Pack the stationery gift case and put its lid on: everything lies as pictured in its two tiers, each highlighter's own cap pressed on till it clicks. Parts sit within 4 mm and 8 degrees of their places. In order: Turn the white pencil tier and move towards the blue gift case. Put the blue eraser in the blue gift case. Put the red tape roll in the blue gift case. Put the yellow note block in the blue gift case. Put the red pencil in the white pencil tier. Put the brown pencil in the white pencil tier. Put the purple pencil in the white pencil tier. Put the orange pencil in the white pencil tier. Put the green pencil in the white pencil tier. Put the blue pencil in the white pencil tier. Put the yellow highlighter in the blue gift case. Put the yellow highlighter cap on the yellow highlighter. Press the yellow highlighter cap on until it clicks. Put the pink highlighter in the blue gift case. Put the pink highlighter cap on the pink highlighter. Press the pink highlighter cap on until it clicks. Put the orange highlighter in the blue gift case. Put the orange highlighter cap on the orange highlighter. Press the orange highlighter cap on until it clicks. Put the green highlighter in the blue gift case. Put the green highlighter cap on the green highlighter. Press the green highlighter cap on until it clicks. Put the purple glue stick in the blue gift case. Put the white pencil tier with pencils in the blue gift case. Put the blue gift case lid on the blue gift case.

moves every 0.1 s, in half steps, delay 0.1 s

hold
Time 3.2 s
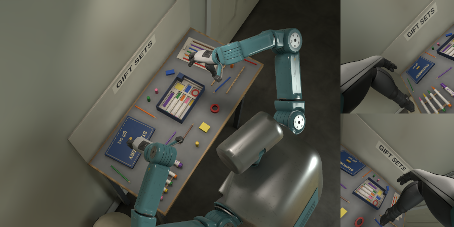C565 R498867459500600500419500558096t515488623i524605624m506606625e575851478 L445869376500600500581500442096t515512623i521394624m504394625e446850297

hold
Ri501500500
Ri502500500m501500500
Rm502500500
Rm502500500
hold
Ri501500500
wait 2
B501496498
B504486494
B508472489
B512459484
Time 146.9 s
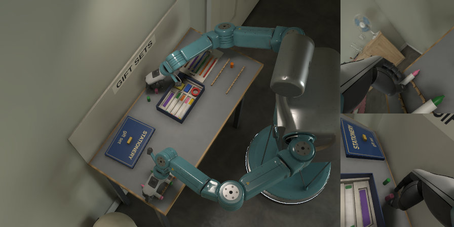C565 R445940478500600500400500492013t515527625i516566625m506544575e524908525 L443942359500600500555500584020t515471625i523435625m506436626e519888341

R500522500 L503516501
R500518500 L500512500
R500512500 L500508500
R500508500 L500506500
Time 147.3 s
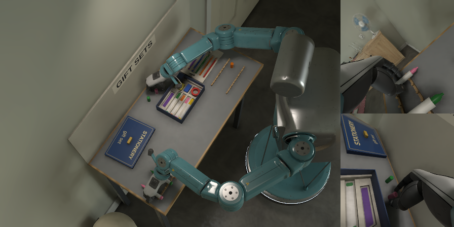C565 R445944478500600500400500492013t515527625i516566625m506544575e525910525 L444945359500600500555500584021t515471625i523435625m506435626e519889341

hold
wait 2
Rt500506500i500495500 Lt500494500i500505500m500506500
hold
Ri500495500 Lt500494500i500505500m500506500
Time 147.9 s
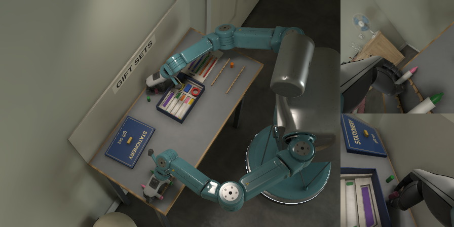C565 R445944478500600500400500492010t515529625i516565626m506544575e525911525 L444945359500600500555500584016t515468625i524437625m506438626e519889341

Rt500505500i500495500 Lt500499500i500505500m500501500
Rt500505500i500495500 Lt501496499i500502500m500503499
Rt500503500i500496500 Lt501490496i499504498m500505497
Rt501505498i501494498m500500499 Lt502484494i499506497m500508496
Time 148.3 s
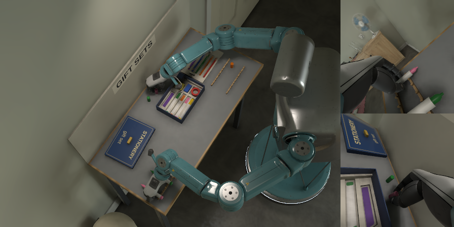C565 R445944478500600500400500492003t515534625i515560626m506544575e525911525 L444945359500600500555500584012t515467625i524440626m506440626e519889341

Rt501511496i502488496m500500497 Lt502483494i499507497m500509496
Rt502516494i503485494
Rm500500497 Lt501485495
Rt502517494i503484494m500500497 L500490500
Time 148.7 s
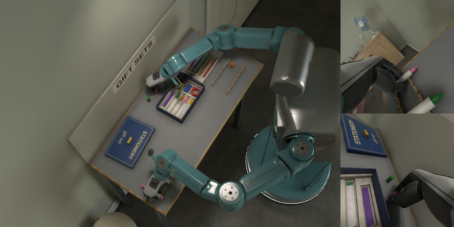C565 R445944478500600500400500492002t515535624i516559626m506544572e525911525 L444946359500600500555500584010t515465624i524440625m507441625e519889341

Rm500500497 L500474500
Ri502484494m500500497 L503456508502500503500
L506442520506504508500
R500490500t502516495m500500497 L513440544514510517500e517476475
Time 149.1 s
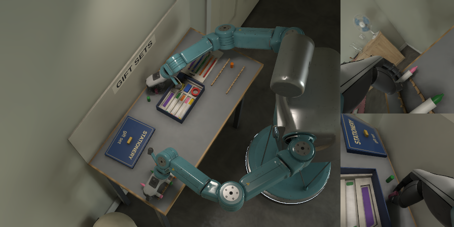C565 R445944478500600500400500492001t515535624i517559625m506544569e525911525 L444939361498600501555500583010t515465624i524440625m507441625e520886339

R500476500e496482505 L520450573524518532500e528486462
R501454497498500501500 L526468593532522541500e532504457
R503434491497498499500m500500497 L528482604538524542500e531520460
R506424470492492498500 L528496607539524541500e527530468
